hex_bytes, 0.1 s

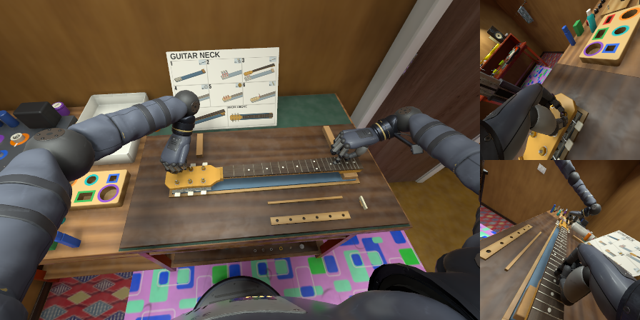R 326 562 403, -32 94 -12, -94 -33 -6, 0, tips 21 44 80, 17 50 125, 6 43 75, -10 40 66, -22 39 60. L -207 570 379, 0 100 0, 42 0 91, 2, tips 16 -35 124, 17 -58 125, 6 -45 62, -11 -42 56, -22 -42 51. Base. Head -9 54. Camera 1492, 0 81 59, 100 0 0

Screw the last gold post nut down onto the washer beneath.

800800800800800800FF5800800800800800800800800800800800800800800800800800800800800800F4F80181D8018007E4802800800800800800800800800800800800800800800
